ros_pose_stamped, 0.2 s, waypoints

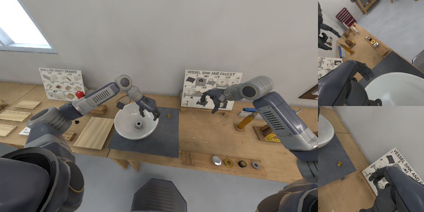R 517 -207 1103, 0 0 -100, 88 48 0, 70, tips 15 4 125, 23 89 126, 6 89 125, -10 40 66, -21 39 60. L 450 110 1039, 0 0 -100, 13 99 0, 54, tips 16 -12 124, 23 -81 126, 6 -81 125, -10 -40 66, -22 -39 60. Base. Camera 111 10 1539, 65 8 -76, 13 -99 0
right_pose: {position: {x: 0.5175, y: -0.2071, z: 1.1031}, orientation: {x: -0.511, y: -0.859, z: 0.000, w: 0.002}}
right_gripper: {position: 0.0697}
right_thumb: {thumb_x: 0.0151, thumb_y: 0.0044, thumb_z: 0.1245}
right_index: {index_x: 0.0234, index_y: 0.0891, index_z: 0.1257}
right_middle: {middle_x: 0.0063, middle_y: 0.0893, middle_z: 0.1250}
right_ring: {ring_x: -0.0099, ring_y: 0.0401, ring_z: 0.0663}
right_little: {little_x: -0.0213, little_y: 0.0393, little_z: 0.0597}
left_pose: {position: {x: 0.4502, y: 0.1099, z: 1.0386}, orientation: {x: 0.064, y: 0.998, z: 0.002, w: 0.002}}
left_gripper: {position: 0.0538}
left_thumb: {thumb_x: 0.0156, thumb_y: -0.0124, thumb_z: 0.1242}
left_index: {index_x: 0.0231, index_y: -0.0811, index_z: 0.1257}
left_middle: {middle_x: 0.0059, middle_y: -0.0813, middle_z: 0.1252}
left_ring: {ring_x: -0.0098, ring_y: -0.0404, ring_z: 0.0659}
left_little: {little_x: -0.0215, little_y: -0.0389, little_z: 0.0596}
base: {forward: 0.0000, left: 0.0000, turn_left: 0.000}

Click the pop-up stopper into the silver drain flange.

right_pose: {position: {x: 0.5176, y: -0.2074, z: 1.1032}, orientation: {x: -0.511, y: -0.859, z: -0.001, w: 0.002}}
right_thumb: {thumb_x: 0.0152, thumb_y: 0.0042, thumb_z: 0.1245}
right_index: {index_x: 0.0234, index_y: 0.0893, index_z: 0.1257}
right_middle: {middle_x: 0.0062, middle_y: 0.0894, middle_z: 0.1250}
right_ring: {ring_x: -0.0099, ring_y: 0.0401, ring_z: 0.0664}
right_little: {little_x: -0.0210, little_y: 0.0395, little_z: 0.0598}
left_pose: {position: {x: 0.4430, y: 0.0804, z: 1.0410}, orientation: {x: -0.010, y: 1.000, z: 0.002, w: 0.002}}
left_gripper: {position: 0.0537}
left_thumb: {thumb_x: 0.0155, thumb_y: -0.0126, thumb_z: 0.1242}
left_index: {index_x: 0.0232, index_y: -0.0809, index_z: 0.1257}
left_middle: {middle_x: 0.0058, middle_y: -0.0815, middle_z: 0.1254}
left_ring: {ring_x: -0.0098, ring_y: -0.0404, ring_z: 0.0660}
left_little: {little_x: -0.0213, little_y: -0.0388, little_z: 0.0592}
base: {forward: -0.0001, left: 0.0001, turn_left: 0.000}
